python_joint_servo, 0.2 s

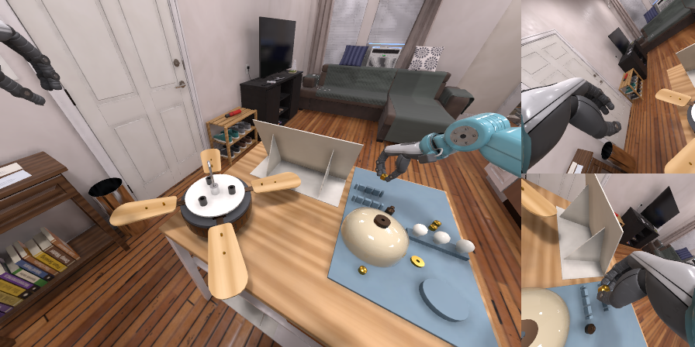R joints 93 66 -79 86 82 -58 8, 599 -395 193, 0 0 -100, 97 24 0, 13, tips 15 34 124, 21 62 125, 4 62 125. L joints 142 75 -90 109 80 -79 36, 507 389 466, 34 1 -94, -94 -5 -34, 26, tips 15 -26 124, 21 -68 125, 5 -68 125. Torso joints 259. Base. Head 0 39. Camera 174 0 545, 78 0 -63, 0 -100 0
right.servo_j([1.621, 1.145, -1.371, 1.506, 1.432, -1.017, 0.133])
right.gripper.move(0.013)
right.move_thumb(0.015, 0.034, 0.124)
right.move_index(0.021, 0.062, 0.125)
right.move_middle(0.004, 0.062, 0.125)
left.servo_j([2.474, 1.315, -1.570, 1.896, 1.392, -1.376, 0.637])
left.gripper.move(0.026)
left.move_thumb(0.015, -0.026, 0.124)
left.move_index(0.021, -0.068, 0.125)
left.move_middle(0.005, -0.068, 0.125)
torso.move(0.259)
base.move(0.000, 0.000, 0.000)
head.move(0.001, 0.681)

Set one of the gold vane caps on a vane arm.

right.servo_j([1.606, 1.135, -1.360, 1.692, 1.385, -1.034, 0.227])
right.gripper.move(0.000)
right.move_thumb(0.015, 0.043, 0.121)
right.move_index(0.020, 0.056, 0.123)
right.move_middle(0.004, 0.058, 0.123)
left.servo_j([2.472, 1.315, -1.571, 1.896, 1.392, -1.374, 0.636])
left.move_middle(0.005, -0.067, 0.125)
head.move(-0.001, 0.682)
